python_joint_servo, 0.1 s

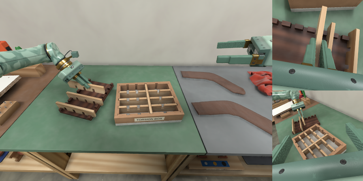R joints 71 50 -36 91 -79 74 -65, 581 -184 855, 28 93 -24, 96 -29 -1, 110. L joints 103 52 -110 58 -65 96 -128, 568 341 638, -5 -67 -74, -100 7 1, 10. Torso joints 276. Base. Head 11 43. Camera 174 16 1017, 72 14 -68, 19 -98 0
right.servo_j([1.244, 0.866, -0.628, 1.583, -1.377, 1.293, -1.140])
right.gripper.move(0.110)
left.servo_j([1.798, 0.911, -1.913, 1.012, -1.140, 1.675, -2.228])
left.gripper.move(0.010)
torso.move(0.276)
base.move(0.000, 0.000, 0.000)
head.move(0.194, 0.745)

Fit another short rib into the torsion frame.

left.servo_j([1.860, 0.988, -1.864, 1.254, -1.127, 1.450, -1.837])
left.gripper.move(0.000)
